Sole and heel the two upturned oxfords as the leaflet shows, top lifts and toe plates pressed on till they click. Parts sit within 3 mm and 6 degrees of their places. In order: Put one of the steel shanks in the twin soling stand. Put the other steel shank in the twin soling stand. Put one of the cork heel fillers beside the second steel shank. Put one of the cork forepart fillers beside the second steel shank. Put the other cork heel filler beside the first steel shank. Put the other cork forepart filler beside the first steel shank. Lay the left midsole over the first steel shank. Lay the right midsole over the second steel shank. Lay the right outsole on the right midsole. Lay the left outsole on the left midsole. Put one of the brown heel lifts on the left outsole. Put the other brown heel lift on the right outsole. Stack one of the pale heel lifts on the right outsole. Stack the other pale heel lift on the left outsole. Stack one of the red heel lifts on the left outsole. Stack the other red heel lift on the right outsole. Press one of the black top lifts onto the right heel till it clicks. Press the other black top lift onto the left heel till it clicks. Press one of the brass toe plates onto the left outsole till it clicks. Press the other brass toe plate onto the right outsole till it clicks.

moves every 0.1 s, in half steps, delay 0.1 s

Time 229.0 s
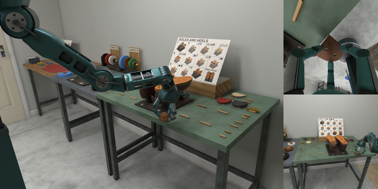C521 R522622497489599509444501417056t500465652i532518652m468519652e455560462

hold
R498496499
R503488505
R504474514498500499500
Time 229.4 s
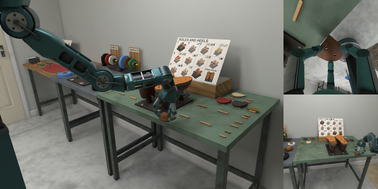C521 R522621497489599509444501417056t500465652i532518652m468519652e455560462

R508448528497502497500
R511426539497504495500
R514410550495504494500
R514404557495504494500
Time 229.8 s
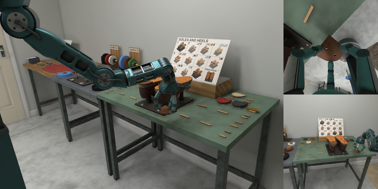C521 R524609503492599507442501418056t500465652i532518652m468519652e457557467

R514406565494504494500
R514414569494504494500
R513432573494506492500
R511454572494506492500
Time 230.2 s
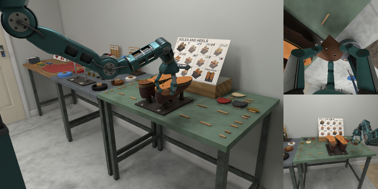C521 R527592515496600503440500420056t500465652i532518652m468519652e460549474

R507476559495504494500
R504492541497502495500
R502500520
hold
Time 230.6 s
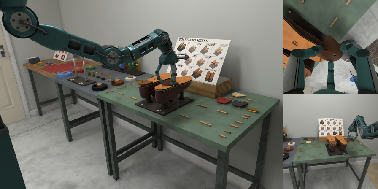C521 R529586528500600500438500422056t500465652i532518652m468519652e461541484

hold
hold
R493500508
R488500519
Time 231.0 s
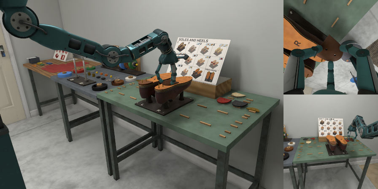C521 R529586528501600500438501422056t500465652i532518652m468519652e461541484

R476500537
R466500550
R463504553498498499500
R467508546
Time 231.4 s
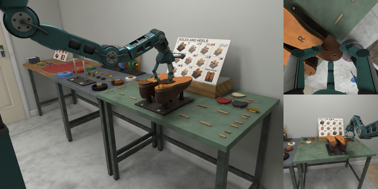C521 R524586537501600500438501422056t500465652i532518652m468519652e457542489

R478512531
R490512514
R497508503
hold
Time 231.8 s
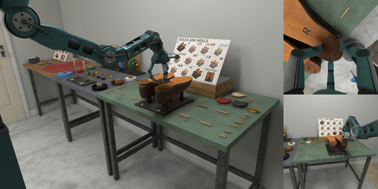C521 R520588542501600499438500421056t500465652i532518652m468519652e455542491

hold
hold
R500504500501500502500
R500510500
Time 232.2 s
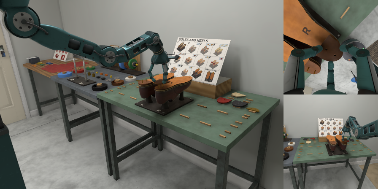C521 R520588542501600499438500421056t500465652i532518652m468519652e456542491

R502512501
R500512500
hold
hold
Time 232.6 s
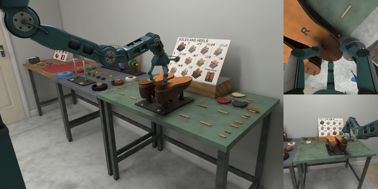C521 R520591542500600500438500421056t500465652i532518652m468519652e456542491

hold
R501510498498500499500
R501520498
R500522500
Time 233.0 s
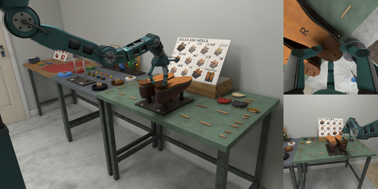C521 R520593542500600499438499421056t500465652i531518652m468519652e455543491

R499518502
R500510500
R500504500
hold
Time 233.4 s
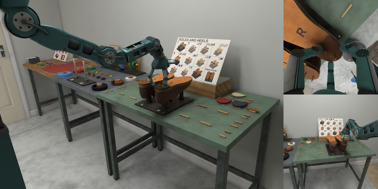C521 R520595542500600499438499421056t500465652i531518652m468519652e455543491

hold
Rt500507498i491495497m510494497
Rt500500499i498499499m503498499
Rt500492500i506504500m495503500
Rt500489500i509505500m492505500
Rt500490501i510506501m491505501
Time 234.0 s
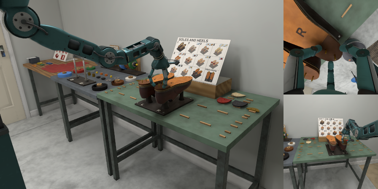C521 R520596542500600499438499421065t500459652i535520652m465520652e455543491

Ri505503501
Ri502501500m498501500
hold
R500494500
R501482498
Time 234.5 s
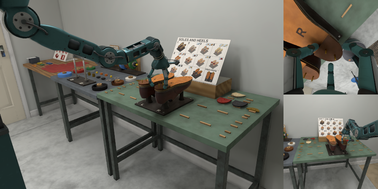C521 R520595542500600499438499421076t500454652i540523652m460523652e455543491

R501472484
R504468461498500501500
R504478434497500503500
R502494413496502505500
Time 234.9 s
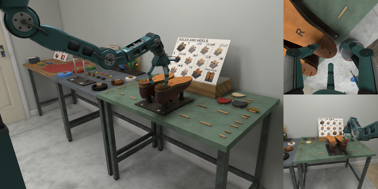C521 R520589535500600498438498421077t500453652i540523652m460523652e456546487

R500516404496502507500
R497536407496500507500
R495554415496500507500
R492568422494502505500
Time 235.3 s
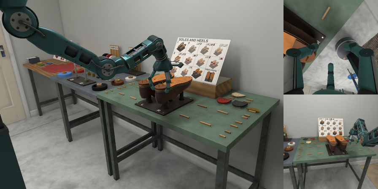C521 R520596515495600496438493422077t500453652i540523652m460523652e454555476

R491574428494502505500
R490578432
R490576438497500503500
R489572446497500503500
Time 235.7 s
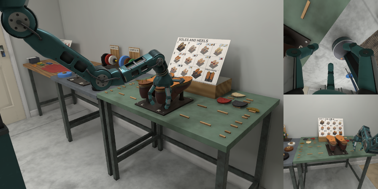C521 R517612500492599493437489423077t500453652i540523652m460523652e450563468

R491556462
R492540477499500502500
R496522486
hold
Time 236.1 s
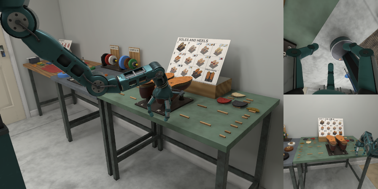C521 R516621494491599492438488423077t500453652i540523652m460523652e448566465

hold
hold
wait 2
B504500499
B510500499
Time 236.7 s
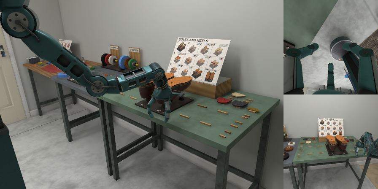C521 R516621494491599492438488423077t500453652i540523652m460523652e448566465

B517500497
B524500496
B532500495
B539500494
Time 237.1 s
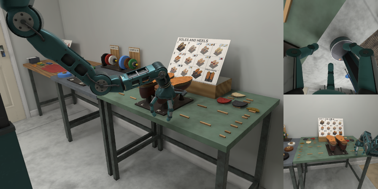C521 R522621498491599492437488423077t500453652i540523652m460523652e455566471

B544500493
B549500492
B555500492
B560499491
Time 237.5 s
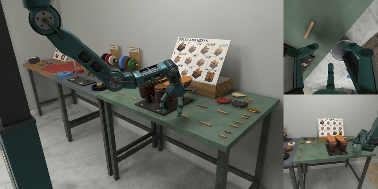C521 R537621509491599492435488425077t500453652i540523652m460523652e471566483

B564499490
B567499490
B571499491
B573499490
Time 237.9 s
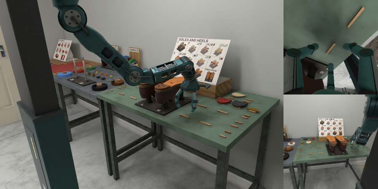C521 R560621523490599493433488427077t500453652i540523652m460523652e493566500

B574499490
B574499490
B574499490
B573499490
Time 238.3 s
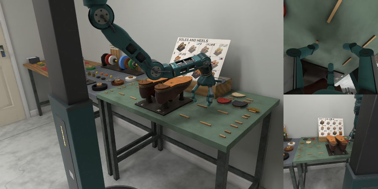C521 R586621539490599493431488429077t500453652i540523652m460523652e518566517

B572499490
B570499490
B567500491
B563500492
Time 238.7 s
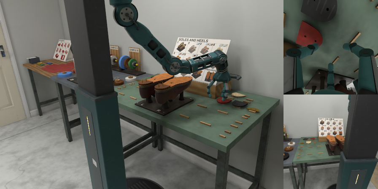C521 R611621553490599493429488431077t500453652i540523652m460523652e543566534

B559500491
B554499490
B549500492
B543500494
